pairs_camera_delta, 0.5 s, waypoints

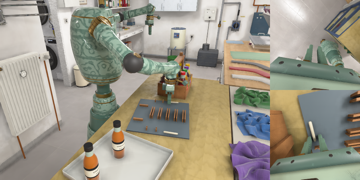R 208 67 1175, 2 91 42, -18 42 -89, 24. L 139 -525 1790, 2 91 42, 9 42 -90, 16. Base. Camera 1440, -2 -91 -42

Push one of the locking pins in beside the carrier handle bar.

R: position x=+0 y=+1 z=+1 rotation rx=+0.0 ry=+0.4 rz=+0.2 grip=-24 | L: position x=+0 y=+0 z=+0 rotation rx=-0.1 ry=+0.0 rz=+0.0 | base forward=+0 left=+0 turn_left=+0.0
